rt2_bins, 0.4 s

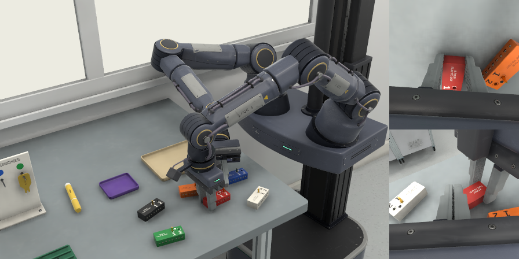R 545 149 49, 53 76 -37, 82 -57 -1, 1. L 603 150 15, -10 1 -99, -9 -100 0, 29. Camera 1216 872 784, -54 -67 -50, -77 64 -3

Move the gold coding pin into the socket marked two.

0 128 128 125 128 128 127 254 128 128 128 128 128 128 255
